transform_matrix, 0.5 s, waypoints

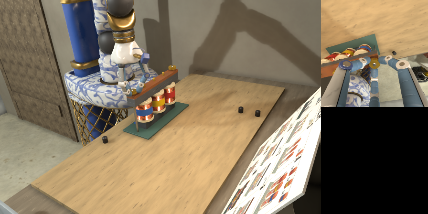R 426 -199 173, -1 0 -100, -58 -82 0, 23, tips 0 -20 147, 17 9 146, -17 10 147. Base. Camera 1045 -654 498, -66 60 -46, 70 71 -9
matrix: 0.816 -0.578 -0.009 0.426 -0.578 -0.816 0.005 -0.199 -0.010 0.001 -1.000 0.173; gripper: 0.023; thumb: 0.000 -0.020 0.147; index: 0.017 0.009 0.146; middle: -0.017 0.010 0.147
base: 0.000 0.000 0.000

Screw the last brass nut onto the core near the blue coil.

matrix: 0.996 -0.085 -0.001 0.426 -0.085 -0.996 0.000 -0.199 -0.001 0.000 -1.000 0.175; gripper: 0.037; thumb: 0.000 -0.028 0.146; index: 0.023 0.013 0.146; middle: -0.022 0.014 0.146
